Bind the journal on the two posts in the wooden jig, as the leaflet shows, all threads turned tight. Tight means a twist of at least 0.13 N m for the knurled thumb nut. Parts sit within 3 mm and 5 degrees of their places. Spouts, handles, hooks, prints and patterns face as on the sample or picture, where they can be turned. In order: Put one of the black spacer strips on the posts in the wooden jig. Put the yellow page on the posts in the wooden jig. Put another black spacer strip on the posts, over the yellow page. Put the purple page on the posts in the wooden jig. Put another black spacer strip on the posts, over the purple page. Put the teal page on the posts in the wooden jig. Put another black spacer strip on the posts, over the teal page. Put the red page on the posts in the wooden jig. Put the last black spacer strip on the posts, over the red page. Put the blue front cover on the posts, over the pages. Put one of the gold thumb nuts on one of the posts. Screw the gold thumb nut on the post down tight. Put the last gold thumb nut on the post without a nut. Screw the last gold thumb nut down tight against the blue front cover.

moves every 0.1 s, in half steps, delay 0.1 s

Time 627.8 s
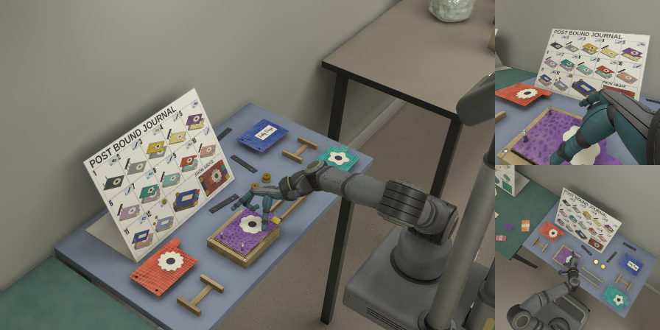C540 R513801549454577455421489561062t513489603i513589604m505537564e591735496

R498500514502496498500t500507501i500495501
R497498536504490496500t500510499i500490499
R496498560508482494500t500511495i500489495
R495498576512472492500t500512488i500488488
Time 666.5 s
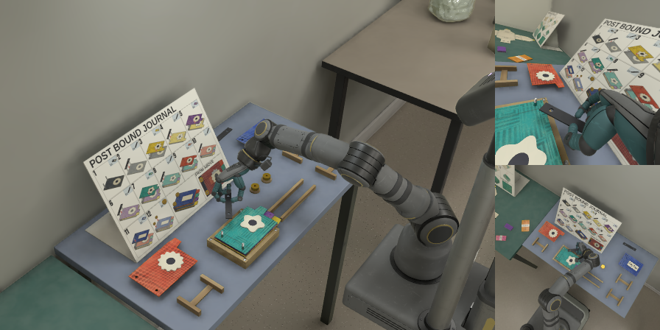C540 R499801562502590457400500496006t515525590i516551592m505538553e574737530

R501494460500454500500
R501496460500454500500
R501496458498454500500
R501498458498454500500
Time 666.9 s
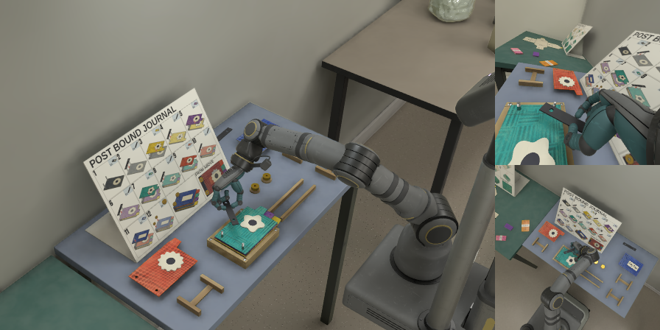C540 R500800555514591460405500469006t515525590i516551592m505538553e572740532

R501498456498454500500
R501500456500456500500
R500502454500456500500
R502504452498456500500e480532499
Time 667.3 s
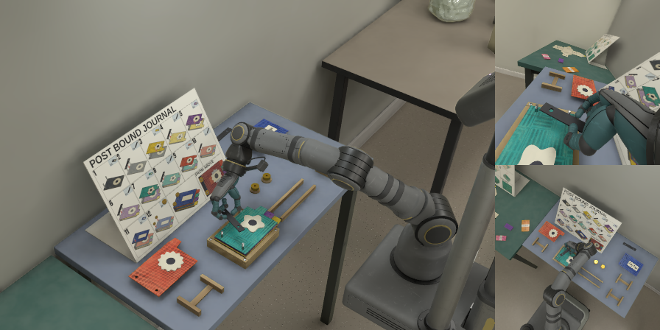C540 R500800547524590465417500444006t515525590i516551592m505538553e570744534

R502506452498456500500
R503512456498464500500
R501518462500474500500
R501514476500486500500
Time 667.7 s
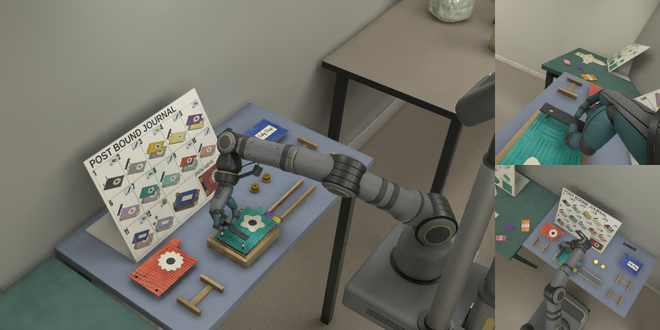C540 R500802540532590471432500426006t515525590i516551592m505538553e567749533

hold
hold
hold
R502502502
R502506502500502500500
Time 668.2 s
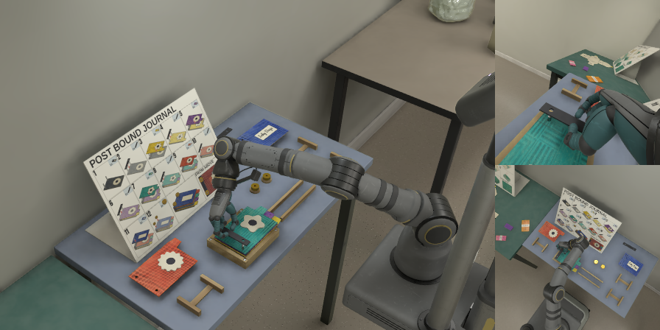C540 R500804536534590473437500422006t515525590i516551592m505538553e566750533

R500508500
R500508500
R500506502
R502506502
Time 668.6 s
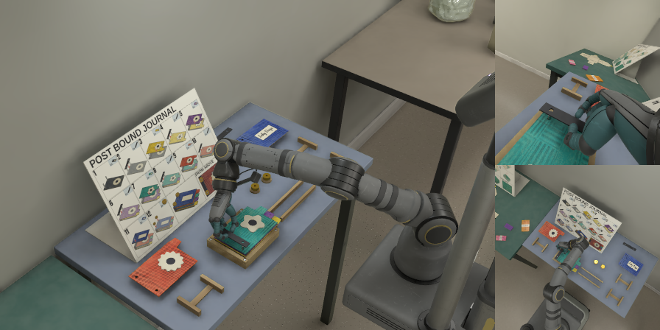C540 R500805536533590473436500423006t515525590i516551592m505538553e566751532

R502506502
R502508502
hold
hold
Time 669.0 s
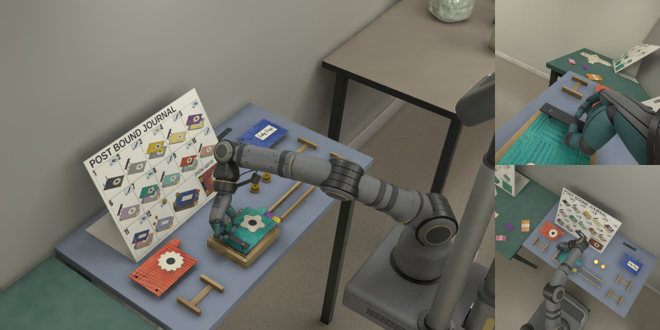C540 R501806536533590473436500423006t515525590i516551592m505538553e566751532

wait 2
R502504500
R502510500
R500512500
R500510502
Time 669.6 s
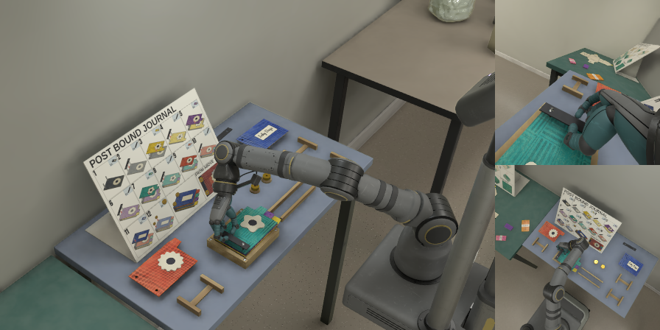C540 R501808536533590473436500423006t515525590i516551592m505538553e566751532

hold
hold
hold
R500498498
R498498496t500503499i500497498
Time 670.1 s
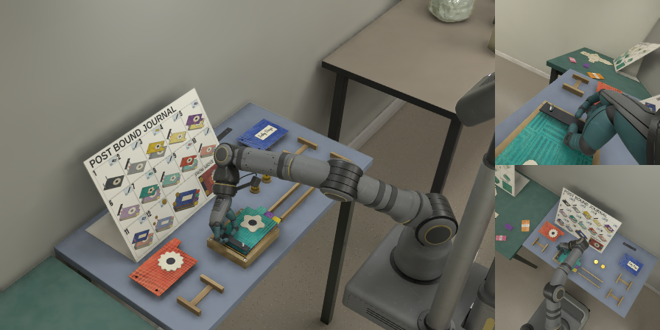C540 R501809536533590473436500423006t515525590i516551592m505538553e565752532

Rt500501500i500499500
R500500500t500499500i500501500
Ri500502500
Rt500498500i500503500
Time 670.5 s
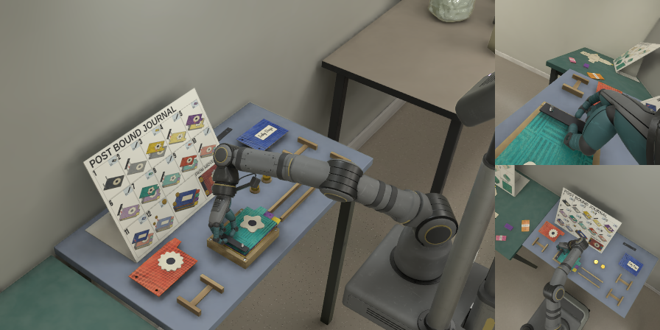C540 R500809536533590473436500423007t515525591i515551592m505538553e565752532

Rt499495500i499507500m500499504
Rt500496500m500499506
Rm500499506
R502496502m500500505
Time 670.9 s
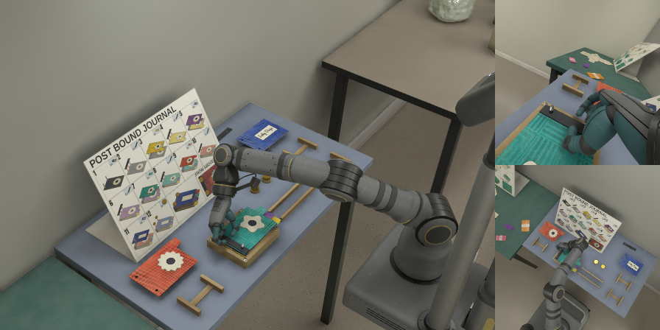C540 R500809536533590473436500423013t514521591i515557592m505537556e565752532

R502484502m500500502
R500470502m500500503
R500458502
R500456502
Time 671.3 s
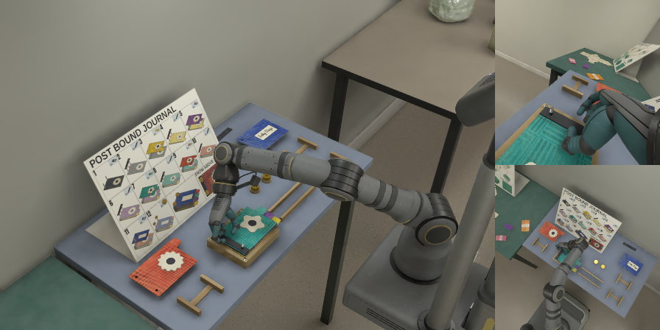C540 R500807536533590473436500423015t515520591i514558592m505536561e566751532

R502466500
hold
hold
hold
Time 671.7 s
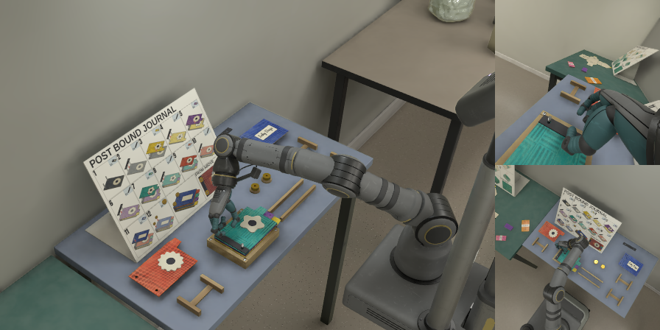C540 R500801536533590473436500423015t515520591i514558592m505536562e567749533

hold
Rt500496504i499507503m500501504
Rt500482511i499524506m499511520
Rt499466509i502541502m498540534
Rt499458498i504540496m498566525
Rt498465489i504526493m499564508
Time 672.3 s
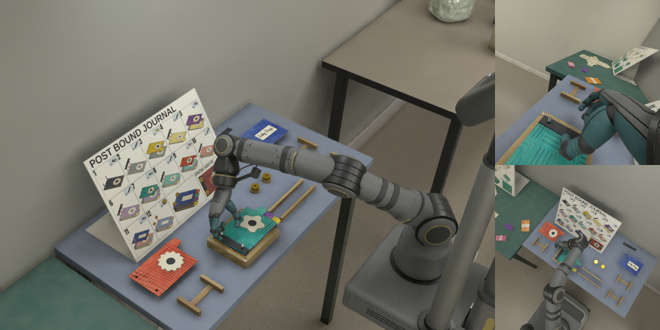C540 R500801536533590473436500423047t515504601i513581598m504546583e567749533

Ri503514494
Rt499492492m501516493
hold
R498498502498502500500t500502502i500498502m500497503
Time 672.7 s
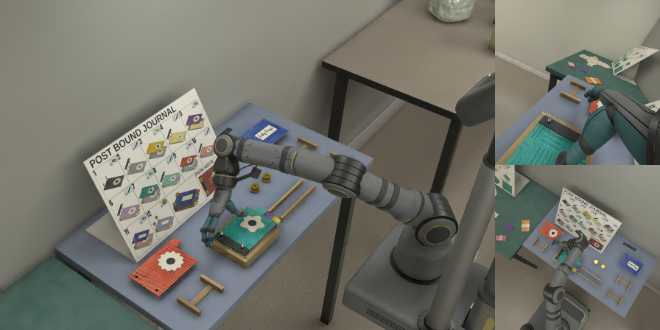C540 R500801536533590473436500423081t513470590i518609590m503609592e567749533

R486496496496510498500t500504504i500494504
R472494491494520496500t500504504i500494504m500495504
R461494485492530494500t500503503i500495504m500495504
R459496485490538494500t500502502i500497503m500495503
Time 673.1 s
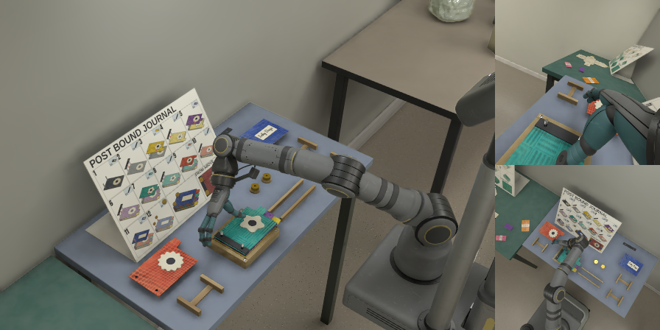C540 R498801535533589469432500426081t513472593i518605594m503606595e566750533

R460498487488542494500t500502501m500497502
R462498487488544496500t500503501i500498501e501492482
R464498487488544496500t500500499i500498501
R465498485488544498500t500503501i500496502m500498501
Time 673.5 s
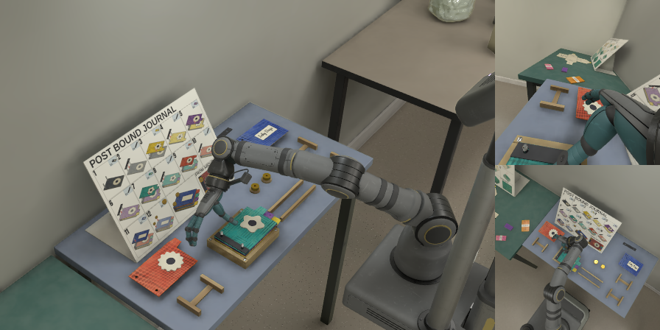C540 R491800532527586456417498445081t513475595i518602596m503602597e566750533

R468500487488544498500t500501501i500501500m500501500
R468502487488544500500i500499500m500499500
R468502487488544500500t500503502i500497501m500498500
R468502487490544500500t500503502i500496502m500497501
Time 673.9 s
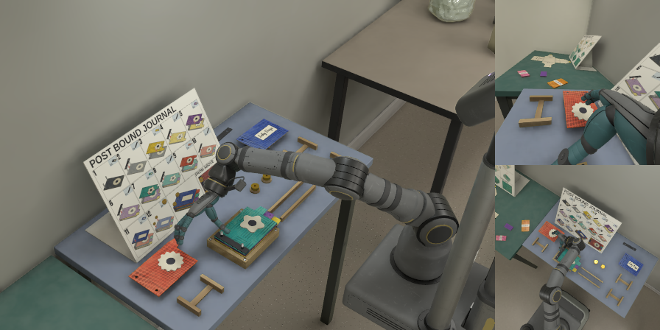C540 R484800528515582444405496469081t513477596i518601597m503602598e568747528

R468502487490544502500t500498499i500502499m500501500
R468502487492544502500t500498499e513484466
R467504485492546502500
R467504485492546502500
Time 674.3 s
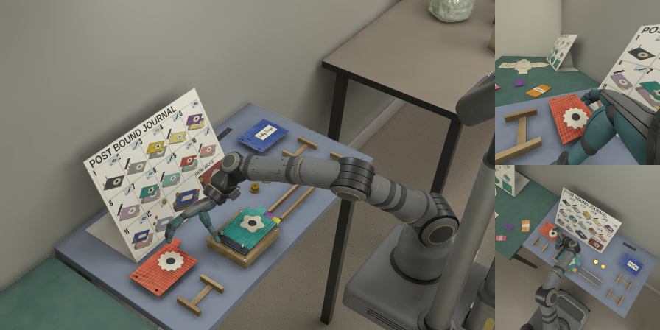C540 R477801526499578437400495496081t513478596i518600597m503601598e570744524

R467506485492546504500
R467506485494544504500
R467510483494544504500
R467512483494544504500
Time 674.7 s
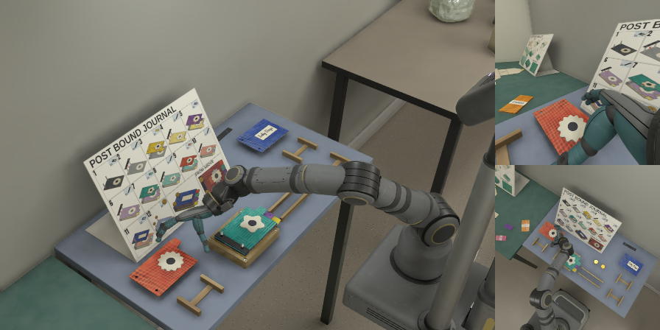C540 R472801523482575436402494520081t513477596i518601597m503602598e572741518

R465516483496546504500
R467520483496544504500e503516460
R473528485498538502500
R482534489498528502500
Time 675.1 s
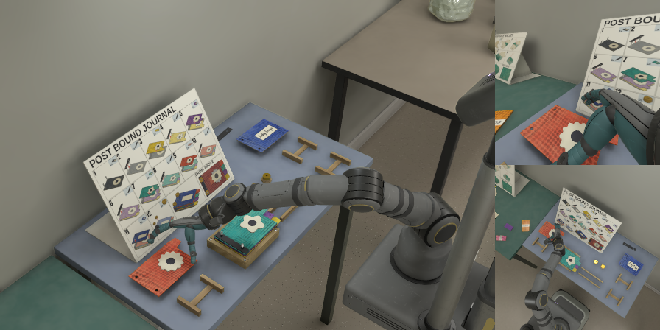C540 R464804520461572443413493549081t513477596i518601597m503602598e573742512

R490524494498516502500
hold
R498502500500502500500
R500500502
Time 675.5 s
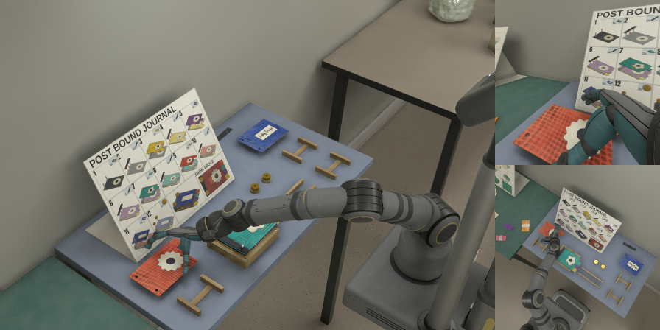C540 R461809518454571447420493560081t513477596i518601597m503602598e573746509

hold
hold
R500508502
R500516502
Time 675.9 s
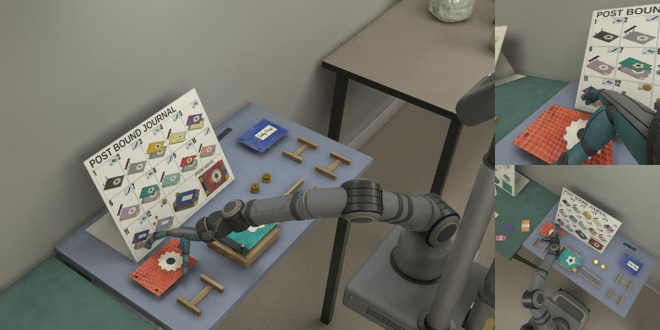C540 R461809518454571447420493560081t513477596i518601597m503602598e573746509

R500522502
R502522502
R502518500
R502514502
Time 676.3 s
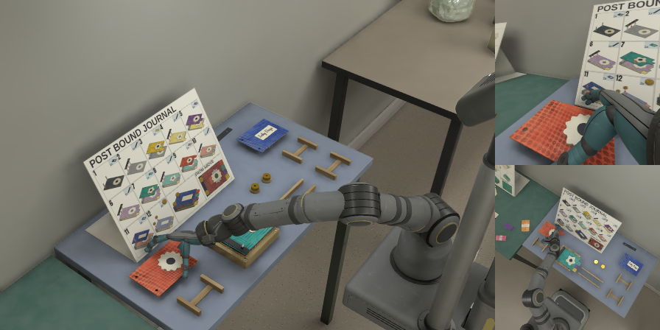C540 R461812518454571447420493560081t513477596i518601597m503602598e572748508

R500506502
hold
hold
Rt500502502i500499502m500498502
Rt500505503i500496503m500495503
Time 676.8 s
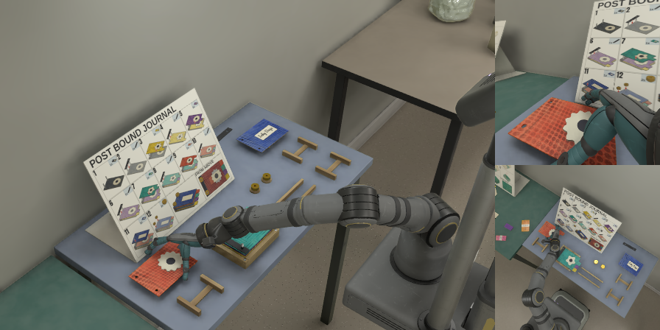C540 R461814518454571447420493560081t513477596i518601597m503602598e571749507

Ri500495503m500495503
Rt500504502i500493504m500495503
Rm500496502
hold
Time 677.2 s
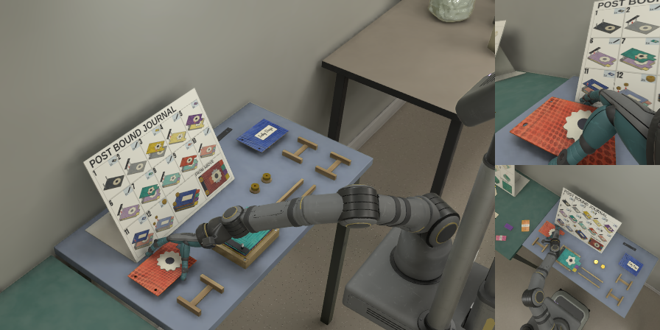C540 R461814518454571447420493560081t513482599i518595601m503596601e571749507

Rm500500501
Rt500499499i500498501
hold
Rt500501500m500497500
